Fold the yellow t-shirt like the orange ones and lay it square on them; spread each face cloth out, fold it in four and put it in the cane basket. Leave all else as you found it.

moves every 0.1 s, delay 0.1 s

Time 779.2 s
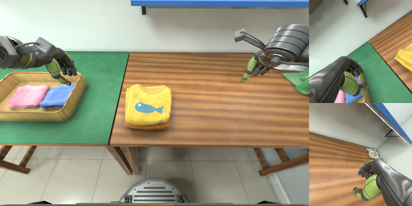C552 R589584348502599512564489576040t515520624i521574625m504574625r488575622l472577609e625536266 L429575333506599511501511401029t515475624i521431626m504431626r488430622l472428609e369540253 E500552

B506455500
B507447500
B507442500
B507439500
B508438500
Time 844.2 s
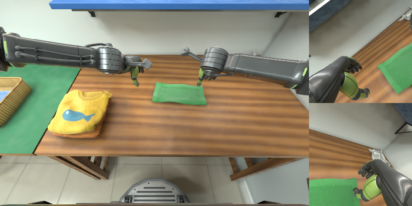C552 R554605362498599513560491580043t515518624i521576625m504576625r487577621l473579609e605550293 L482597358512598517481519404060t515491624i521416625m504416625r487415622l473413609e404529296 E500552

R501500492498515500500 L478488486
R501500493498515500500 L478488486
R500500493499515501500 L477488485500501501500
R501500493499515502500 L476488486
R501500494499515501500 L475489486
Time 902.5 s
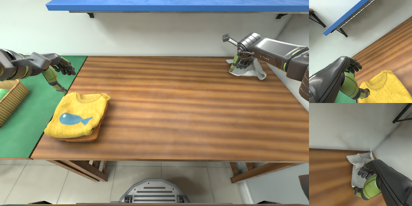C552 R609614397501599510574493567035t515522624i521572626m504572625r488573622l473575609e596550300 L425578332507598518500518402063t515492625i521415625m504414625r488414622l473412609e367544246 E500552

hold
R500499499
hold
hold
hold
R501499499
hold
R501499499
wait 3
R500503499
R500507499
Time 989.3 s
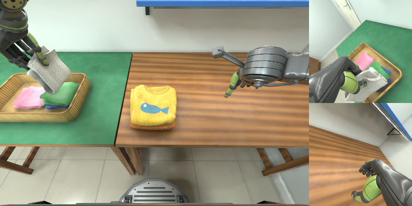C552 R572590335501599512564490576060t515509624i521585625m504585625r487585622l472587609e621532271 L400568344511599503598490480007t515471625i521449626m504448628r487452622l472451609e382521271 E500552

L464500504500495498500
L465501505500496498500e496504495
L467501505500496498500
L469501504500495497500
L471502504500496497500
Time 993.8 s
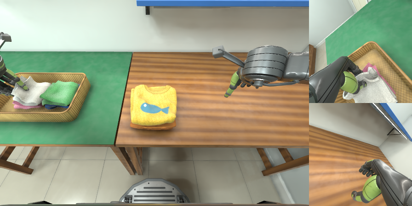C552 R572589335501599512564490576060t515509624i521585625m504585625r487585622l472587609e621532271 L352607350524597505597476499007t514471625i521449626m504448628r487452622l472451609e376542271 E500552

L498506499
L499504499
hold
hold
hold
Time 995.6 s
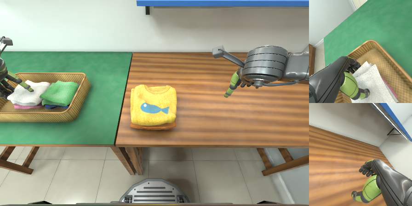C552 R572589335501599512564490576060t515509624i521585625m504585625r487585622l472587609e621532271 L351610350525597505597475499062t515492624i521415625m504414625r487414622l472412609e376544272 E500552

hold
hold
hold
L500499499
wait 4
L500498500
hold
hold
hold
L500499499
hold
hold
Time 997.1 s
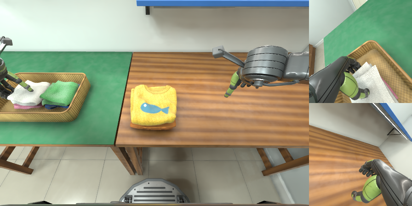C552 R572589335501599512564490576060t515509624i521585625m504585625r487585622l472587609e621532271 L351610350525597505597475499062t515492624i521415625m504414625r487414622l472412609e376544272 E500552

hold
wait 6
L498497499500500503500
L495496499500500506500
L495493499500500506500
L495489499500500505500
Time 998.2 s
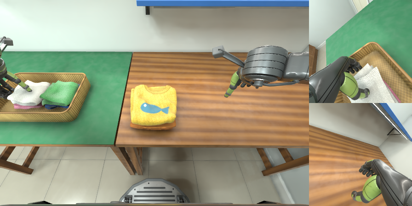C552 R572589335501599512564490576060t515509624i521585625m504585625r487585622l472587609e621532271 L349609350520598505598480499062t515492624i521415625m504414625r487414622l472412609e376543272 E500552

L495484498500500504500
L496481498500500503500
L498480499500500502500
L501482500500500502500
L502482499
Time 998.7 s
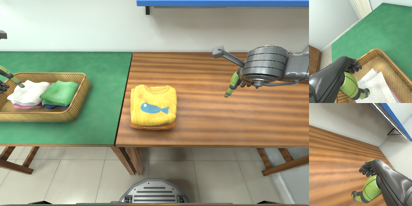C552 R572589335501599512564490576060t515509624i521585625m504585625r487585622l472587609e621532271 L346601350514599505599486499062t515492624i521415625m504414625r487414622l472412609e376541271 E500552

L503482499501501501500
L503482498500501501500
L504481498500501501500
L506481498500501501500
L507482498500501501500
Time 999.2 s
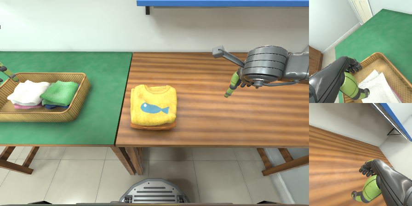C552 R572589335501599512564490576060t515509624i521585625m504585625r487585622l472587609e621532271 L348592350512599505599488497062t515492624i521415625m504414625r487414622l472412609e376539270 E500552

L507483497500502501500
L508483497
L508484497500501500500
L509486498500501500500
L507489498500501500500
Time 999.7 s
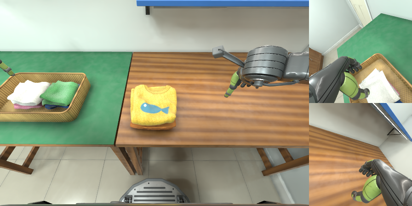C552 R572589335501599512564490576060t515509624i521585625m504585625r487585622l472587609e621532271 L352583349511599505599489495062t515492624i521415625m504414625r487414622l472412609e375536268 E500552

L505492499500501500500
L503495499
hold
L501499499
hold
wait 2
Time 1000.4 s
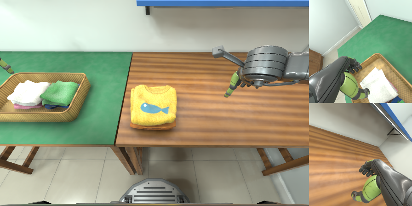C552 R572589335501599512564490576060t515509624i521585625m504585625r487585622l472587609e621532271 L353581349511599504599489494062t515492624i521415625m504414625r487414622l472412609e375535267 E500552

L504501497
L509503495501499498500
L513505494501498497500
L515507493501498496500
L515509493501499496500
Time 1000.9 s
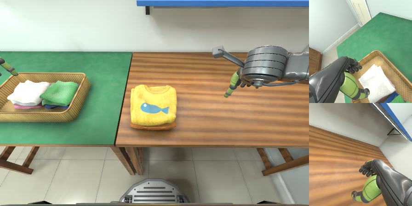C552 R572589335501599512564490576060t515509624i521585625m504585625r487585622l472587609e621532271 L358584347515599506599486496062t515492624i521415625m504414625r487414622l472412609e374537265 E500552

L513510493501499496500
L512510494501499496500
L510511494501498497500
L508511495500499497500
L507511496500499497500
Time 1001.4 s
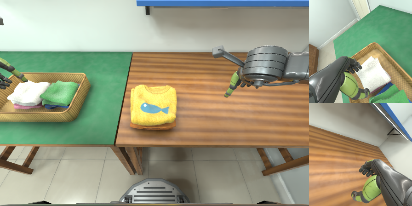C552 R572589335501599512564490576060t515509624i521585625m504585625r487585622l472587609e621532271 L364590344520598508598480498062t515492624i521415625m504414625r487414622l472412609e372539263 E500552

L506511496
L504512497501500498500
L502513498501500498500e499501498
L501513498500500498500
L499513499
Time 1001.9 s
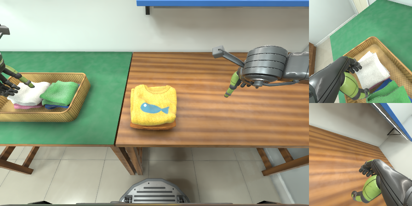C552 R572589335501599512564490576060t515509624i521585625m504585625r487585622l472587609e621532271 L366597343524597509597476498062t515492624i521415625m504414625r487414622l472412609e372541261 E500552

L497515499500500499500
L495513499
L493509499
L490505498
L486503497
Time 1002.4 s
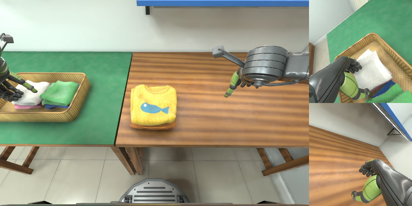C552 R572589335501599512564490576060t515509624i521585625m504585625r487585622l472587609e621532271 L363604343526596508597475498062t515492624i521415625m504414625r487414622l472412609e371543261 E500552

L483502498
L483502499
L487500499500500501500
L491498499500500502500
L495491499500500503500
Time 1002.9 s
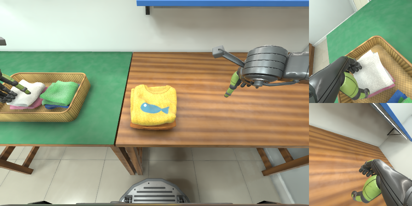C552 R572589335501599512564490576060t515509624i521585625m504585625r487585622l472587609e621532271 L355605343525597508597475498062t515492624i521415625m504415625r487414622l472412609e371544261 E500552

L499484499500500503500
L501481499
L501482499501500502500
L502485499
L504488499
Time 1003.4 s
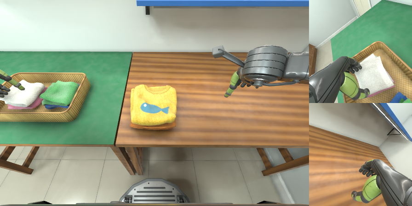C552 R572589335501599512564490576060t515509624i521585625m504585625r487585622l472587609e621532271 L354598343521597509598479498062t515492624i521415625m504415625r487414622l472412609e371543260 E500552

L506490499
L508491499e501493501
L510491499e501493501
L512491500
L514493499
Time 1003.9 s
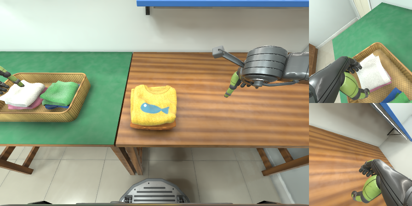C552 R572589335501599512564490576060t515509624i521585625m504585625r487585622l472587609e621532271 L358594343521597509598479498062t515492624i521415625m504415625r487414622l472412609e371541260 E500552

L515493499
L517493500
L520494500500500499500
L522495499
L522495500
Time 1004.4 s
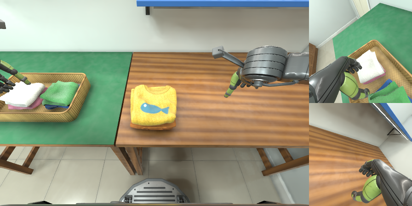C552 R572590335501599512564490576060t515509624i521585625m504585625r487585622l472587609e621532271 L367591343521597509598479498062t515492624i521415625m504415625r487414622l472412609e372540261 E500552

L521496500
L520497499500500499500
L516498499
L510499499
L506499499
